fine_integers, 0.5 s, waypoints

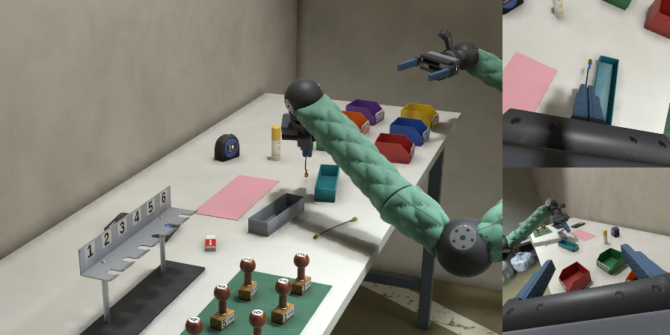R 782 -375 211, 52 85 -10, 85 -52 6, 110. L 940 133 105, 13 -58 -80, -98 -22 0, 0. Camera 336 1979 746, 36 -87 -33, -93 -38 0
78181,-37516,21053,-16864,-10054,-15705,11000,94033,13333,10469,20774,-16648,6914,48

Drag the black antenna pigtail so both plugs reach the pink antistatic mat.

78165,-37512,21081,-16861,-10067,-15717,11000,104862,21033,8556,20182,-16956,7574,0
